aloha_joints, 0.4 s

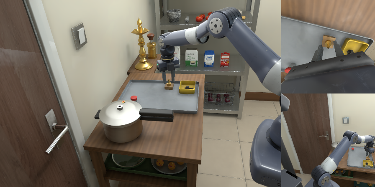R joints 22 63 44 0 73 -158, 637 -234 901, -1 0 -100, -69 -72 0, 38. Torso joints 505. Base. Camera 167 746 1486, 48 -71 -52, -86 -51 -10
[0.386, 1.099, 0.769, 0.000, 1.280, -2.766, 0.34, 0.505, 0.000, 0.000, 0.000]

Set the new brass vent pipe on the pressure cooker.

[0.386, 1.117, 0.779, 0.000, 1.250, -2.766, 0.34, 0.505, 0.000, 0.000, 0.000]
